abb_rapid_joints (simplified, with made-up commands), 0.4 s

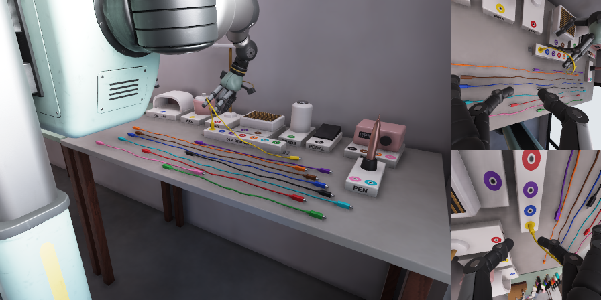R joints 96 -12 -126 31 -60 54 -35, 654 76 895, -15 35 -92, -99 -5 14, 40, tips 0 -30 145, 23 102 129, 0 28 147, -23 104 128. L joints 127 82 -122 126 -57 12 -126, 481 276 986, 32 -46 -83, 0 -88 48, 40, tips 0 30 145, 23 -102 129, 0 -28 146, -23 -103 129. Torso joints 691. Base. Camera -255 -529 1180, 77 50 -39, 54 -84 -1
T_ROB_R: MoveAbsJ [95.6,-12.0,-125.5,31.0,-59.6,54.0,-35.3], v10, fine, tool0;
T_ROB_R: g_MoveTo 40.3;
T_ROB_R: Set_thumb [0.0,-30.1,144.9];
T_ROB_R: Set_index [23.0,102.5,128.9];
T_ROB_R: Set_middle [0.0,27.9,146.6];
T_ROB_R: Set_ring [-23.0,103.5,128.3];
T_ROB_L: MoveAbsJ [127.1,81.7,-122.2,126.5,-56.8,12.2,-126.4], v10, fine, tool0;
T_ROB_L: g_MoveTo 40.0;
T_ROB_L: Set_thumb [0.0,29.7,144.6];
T_ROB_L: Set_index [23.0,-102.2,129.1];
T_ROB_L: Set_middle [0.0,-28.1,146.5];
T_ROB_L: Set_ring [-23.0,-102.7,129.1];
Set_torso [690.5];
Set_base [0.0,0.0,0.0];

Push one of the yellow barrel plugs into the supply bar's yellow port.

T_ROB_R: MoveAbsJ [104.8,-12.6,-135.0,32.6,-51.5,67.3,-25.9], v300, fine, tool0;
T_ROB_R: g_MoveTo 40.1;
T_ROB_R: Set_thumb [0.0,-29.8,144.8];
T_ROB_R: Set_index [23.0,102.8,128.7];
T_ROB_R: Set_middle [0.0,27.8,146.7];
T_ROB_R: Set_ring [-23.0,103.4,128.5];
T_ROB_L: g_MoveTo 40.2;
T_ROB_L: Set_thumb [0.0,29.8,144.5];
T_ROB_L: Set_index [23.0,-102.3,129.0];
T_ROB_L: Set_middle [0.0,-27.4,146.4];
T_ROB_L: Set_ring [-23.0,-102.4,129.4];
Set_base [0.1,0.0,0.0];
